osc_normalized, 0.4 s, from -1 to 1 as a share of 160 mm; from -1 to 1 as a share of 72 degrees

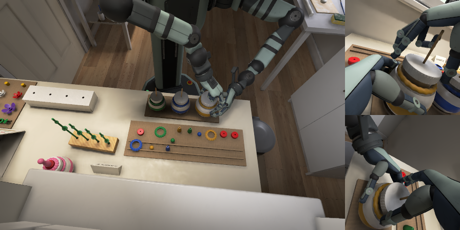R 465 44 862, 0 0 -100, 81 58 0, 80, tips 13 -7 104, 19 86 105, 5 86 105, -9 35 51. L 470 49 818, -16 -94 -31, -98 17 -1, 81, tips 12 13 102, 18 -85 105, 4 -86 105, -10 -86 103. Base. Camera 817 -226 1478, -45 14 -88, 25 97 2

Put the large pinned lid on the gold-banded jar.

[0.000, 0.001, 0.003, 0.001, -0.001, 0.617, -0.90, -0.001, 0.009, 0.000, 0.003, -0.014, 0.002, 0.000, 0.000, 0.000, 0.003, -0.004, 0.015, 0.002, 0.000, -0.003, 0.000, 0.000, 0.000, -0.77, 0.000, 0.000, 0.000, 0.000, 0.000, 0.000, 0.000, 0.000, 0.000, 0.000, 0.000, 0.000, 0.000, 0.000, 0.000]
